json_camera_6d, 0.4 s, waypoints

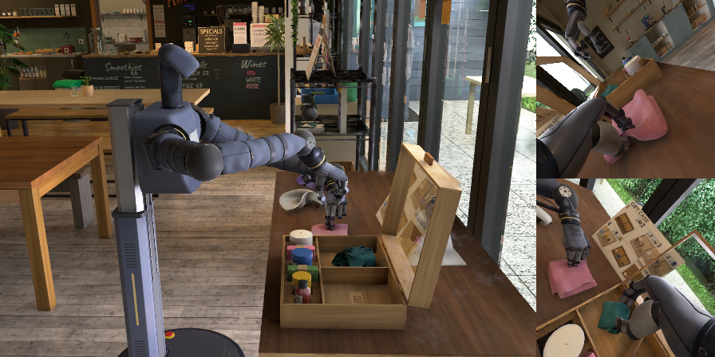R 185 67 1586, 3 96 30, 89 -15 42, 27, tips 15 26 124, 23 68 125, 6 67 125, -10 40 66, -22 40 59. L 218 166 1851, -2 100 -7, 9 7 99, 6, tips 14 -31 125, 25 -51 125, 9 -51 126, -10 -40 62, -21 -39 55. Base. Camera 743, -2 -95 -30
{"right": {"position": [0.185, 0.067, 1.586], "rotation": [-0.450, -0.253, 0.857, 0.893, -0.154, 0.423], "gripper": 0.027, "thumb": [0.015, 0.026, 0.124], "index": [0.023, 0.068, 0.125], "middle": [0.006, 0.067, 0.125], "ring": [-0.010, 0.040, 0.066], "little": [-0.022, 0.040, 0.059]}, "left": {"position": [0.218, 0.166, 1.851], "rotation": [-0.996, -0.010, 0.090, 0.089, 0.072, 0.993], "gripper": 0.006, "thumb": [0.014, -0.031, 0.125], "index": [0.025, -0.051, 0.125], "middle": [0.009, -0.051, 0.126], "ring": [-0.010, -0.040, 0.062], "little": [-0.021, -0.039, 0.055]}, "base": [0.000, 0.000, 0.000]}

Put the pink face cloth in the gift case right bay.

{"right": {"position": [0.185, 0.067, 1.586], "rotation": [-0.450, -0.253, 0.857, 0.893, -0.154, 0.423], "gripper": 0.027, "thumb": [0.015, 0.026, 0.124], "index": [0.024, 0.068, 0.125], "middle": [0.006, 0.067, 0.125], "ring": [-0.010, 0.040, 0.066], "little": [-0.022, 0.040, 0.059]}, "left": {"position": [0.217, 0.159, 1.844], "rotation": [-0.996, -0.010, 0.090, 0.089, 0.071, 0.993], "gripper": 0.000, "thumb": [0.017, -0.058, 0.116], "index": [0.021, -0.041, 0.121], "middle": [0.006, -0.040, 0.120], "ring": [-0.010, -0.040, 0.058], "little": [-0.021, -0.040, 0.052]}, "base": [0.000, 0.000, 0.001]}
